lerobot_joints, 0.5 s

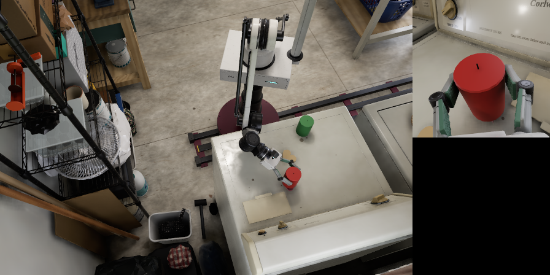R joints -3 47 157 68 66 -81, 704 249 1012, 36 87 -34, 92 -38 0, 66. Torso joints 400. Base. Camera 1286 33 2375, -45 -13 -88, -21 98 -4
{"j1.pos": -3.2, "j2.pos": 47.1, "j3.pos": 157.5, "j4.pos": 68.1, "j5.pos": 66.2, "j6.pos": -80.5, "grip.pos": 52, "t1.pos": 400.1, "forward.pos": 0.0, "left.pos": 0.0, "turn_left.pos": 0.0}

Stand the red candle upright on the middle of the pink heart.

{"j1.pos": -2.9, "j2.pos": 49.3, "j3.pos": 159.3, "j4.pos": 69.5, "j5.pos": 66.3, "j6.pos": -80.9, "grip.pos": 44, "t1.pos": 400.2, "forward.pos": -0.2, "left.pos": -0.1, "turn_left.pos": 0.0}
